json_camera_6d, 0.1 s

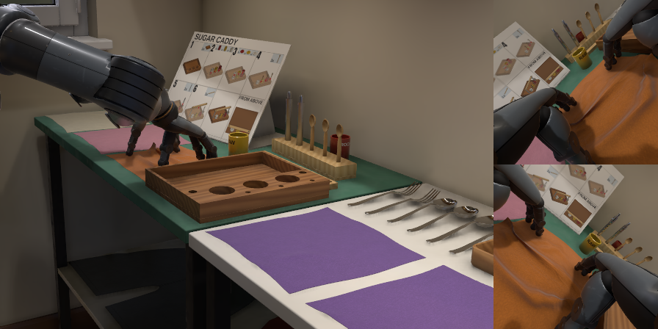R -144 3 1548, 0 95 30, 78 -19 60, 96, tips 18 -12 122, 29 106 124, 6 107 125, -18 107 121. L -237 -40 1685, -1 96 29, -92 11 -38, 96, tips 17 13 122, 29 -106 123, 6 -107 124, -18 -107 121. Base. Camera 1264, 2 -96 -29
{"right": {"position": [-0.144, 0.003, 1.548], "rotation": [-0.630, -0.231, 0.742, 0.777, -0.192, 0.600], "gripper": 0.096, "thumb": [0.018, -0.012, 0.122], "index": [0.029, 0.106, 0.124], "middle": [0.006, 0.107, 0.125], "ring": [-0.018, 0.107, 0.121]}, "left": {"position": [-0.237, -0.040, 1.685], "rotation": [0.392, 0.273, -0.879, -0.920, 0.111, -0.376], "gripper": 0.096, "thumb": [0.017, 0.013, 0.122], "index": [0.029, -0.106, 0.123], "middle": [0.006, -0.107, 0.124], "ring": [-0.018, -0.107, 0.121]}, "base": [0.000, 0.000, 0.000]}

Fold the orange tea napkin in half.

{"right": {"position": [-0.143, 0.007, 1.550], "rotation": [-0.631, -0.234, 0.740, 0.776, -0.178, 0.606], "gripper": 0.096, "thumb": [0.018, -0.009, 0.123], "index": [0.029, 0.105, 0.124], "middle": [0.006, 0.108, 0.125], "ring": [-0.018, 0.106, 0.121]}, "left": {"position": [-0.236, -0.035, 1.686], "rotation": [0.392, 0.265, -0.881, -0.920, 0.109, -0.377], "gripper": 0.096, "thumb": [0.017, 0.012, 0.122], "index": [0.029, -0.106, 0.124], "middle": [0.006, -0.108, 0.125], "ring": [-0.018, -0.106, 0.121]}, "base": [0.000, 0.000, 0.000]}
